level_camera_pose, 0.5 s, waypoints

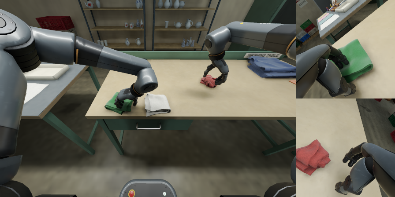R 377 328 505, -10 96 24, 88 20 -44, 55, tips 17 11 124, 27 82 125, 6 82 125, -16 82 121. L -112 410 372, -5 99 10, 99 6 -14, 53, tips 17 -12 123, 27 -81 125, 6 -82 125, -16 -81 121. Base. Head 0 45. Camera 1238, 0 71 71, 100 0 0
R594582376490596524588520456055t500500500i500500500m500500500r500500500 L472603343495599510599506486053t500500500i500500500m500500500r500500500 B500500500 E500500

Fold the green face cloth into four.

R603584377491597523587519455095t500478499i502521500m500523500r498521500 L472593343494599510598508480053i500499500m500501500r500499500
